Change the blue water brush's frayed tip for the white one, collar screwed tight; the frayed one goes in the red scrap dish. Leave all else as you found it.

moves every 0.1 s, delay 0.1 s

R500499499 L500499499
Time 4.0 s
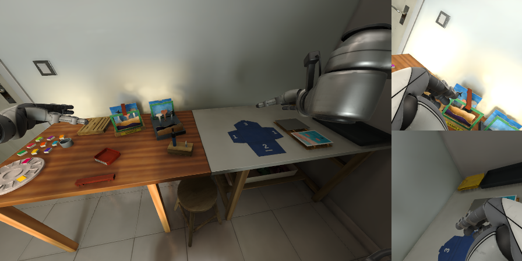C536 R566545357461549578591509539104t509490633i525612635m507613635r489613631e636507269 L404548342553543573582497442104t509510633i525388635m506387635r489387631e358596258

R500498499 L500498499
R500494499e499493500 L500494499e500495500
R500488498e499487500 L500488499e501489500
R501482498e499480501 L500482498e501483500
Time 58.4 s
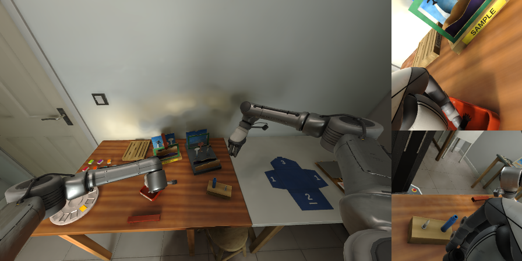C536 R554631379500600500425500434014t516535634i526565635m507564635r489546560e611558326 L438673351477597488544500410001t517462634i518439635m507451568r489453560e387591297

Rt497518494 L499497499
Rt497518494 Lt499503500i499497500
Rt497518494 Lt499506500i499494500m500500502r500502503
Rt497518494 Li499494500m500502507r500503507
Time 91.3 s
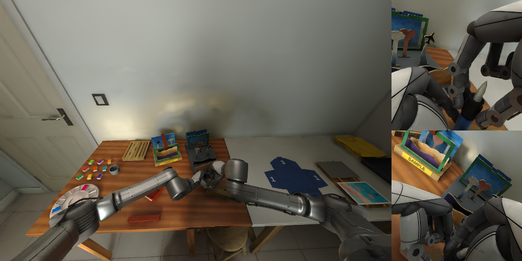C536 R524651352499600500469500595018t516534634i526568635m507568635r489547560e614614294 L523662353579561495493500400003t517462633i518435634m507452568r488453560e406616291

Ri499504500 Lt501464482
Ri500502500 Lt501464482
R499499498500499500500t500499500i500502500r500498504 Lt501464482
R499498499500492500500t500498500r500497507 Lt502464482
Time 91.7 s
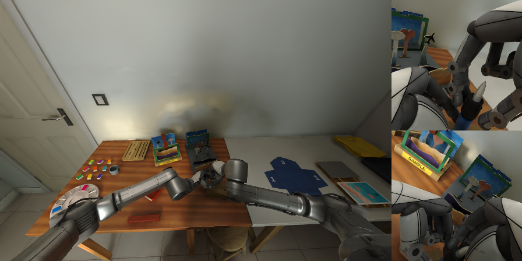C536 R524651352500600500468500595024t515531634i526571635m507571635r489547560e614614294 L523662353579562495493500400003t517462633i518435634m507452568r488453560e405616291

R500497499500483500500m500501500r500497507 Lt502464482
R500497499500469500500r500499506 Lt502464482
R500499499500457500500r500500504 Lt502464482
R500499500500448500500 Lt502464482
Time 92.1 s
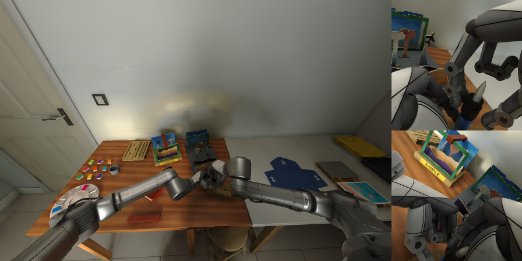C536 R524651352500600500440500580026t515530634i526572635m507572635r489544569e622602297 L523662353579561495493500400003t517462633i518435634m507452568r488453560e405616291

R500499500499444500500 Lt502464482
R500497501499446501500 Lt502464482
R501497502499449501500 Lt502464482
R500497502500448501500 Lt502464482
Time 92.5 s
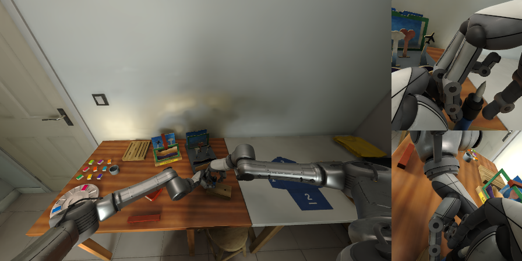C536 R524651352501600500401501516027t515530634i526572635m507572635r489544571e623578311 L523662353579561495493500400003t517462633i518435634m507452568r488453560e405616290

R499496500499446501500 Lt502464482
R497496499499444501500 Lt502464482
R497497499499442500500r500500501 Lt502464482
R497498499499441500500 Lt502464482
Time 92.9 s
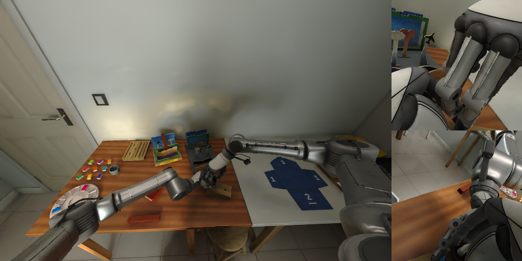C536 R525651353500600501412501452027t515530634i526572635m507572635r489544571e614575320 L523662353579561495493500400003t517462633i518435634m507452568r488453560e405616290

R497498499499441499500 Lt502464482
R497498498499443498500 Lt502464482
R497498498500447498500t500499500e454499523 Lt502464482
R498499499500457499500t500502500i500496500m500497500 Lt502464482
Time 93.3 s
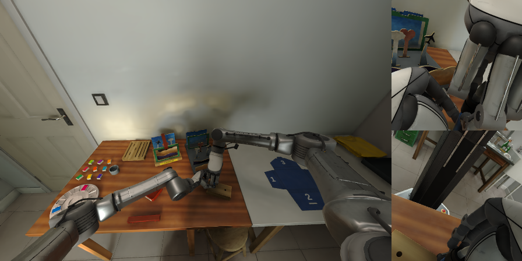C536 R524651353499600500476500403027t515530634i526572635m507572635r489544572e596577331 L523662353579561495493500400003t517462633i518435634m507452568r488453560e405616290

R499498499500469499500t500503500i500495500m500495500 Lt502464482
R499498499500481499500i500495500 Lt502464482
R499499498t500503501i500496500m500495500 Lt502464482
R500500499500503499500 Lt502464482
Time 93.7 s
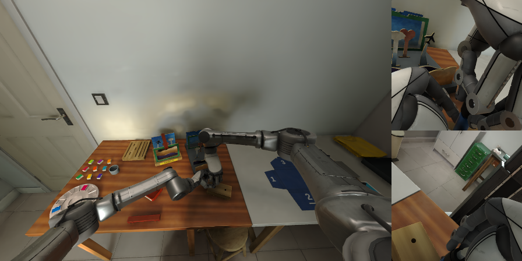C536 R524650353499600500524500403020t516532634i526567635m507568635r489544572e586576336 L523661353579561495493500400003t517462633i518435634m507452568r488453560e405616290

R500499499500513499500t501503500m500501500 Lt502464482
R500499499500526500500t500504499i499498499m500498499r500500499 Lt502464482
R501499499500538500500t501510496i499495498m499494497r500500497 Lt502464482
R502499499500548500500t501514495i499492497m499491496e533500485 Lt502464482
